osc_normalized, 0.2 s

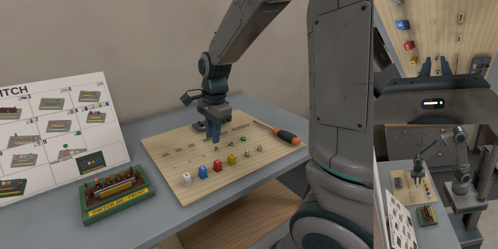R 442 -37 922, 0 0 -100, 100 0 0, 24. Camera 14 280 1270, 77 -41 -49, -49 -87 -4

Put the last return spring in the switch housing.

[0.004, -0.075, -0.126, 0.000, 0.000, 0.000, 0.56]
